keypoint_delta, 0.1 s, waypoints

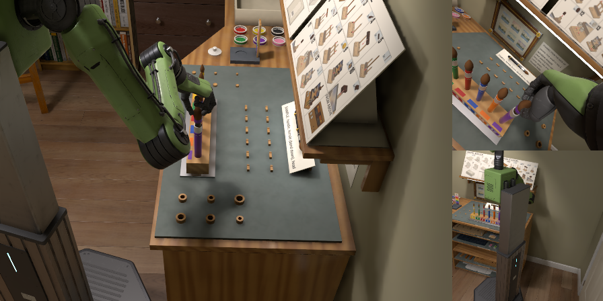R -47 905 1084, 1 100 -1, 98 -1 20, 18, tips 15 30 125, 24 62 126, 7 63 125, -10 43 56. Base. Camera 1972, 3 70 71, 100 -4 0

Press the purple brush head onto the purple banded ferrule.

R501503500514501503484501497t501509498i499494498m500495498r500499500 B500500500
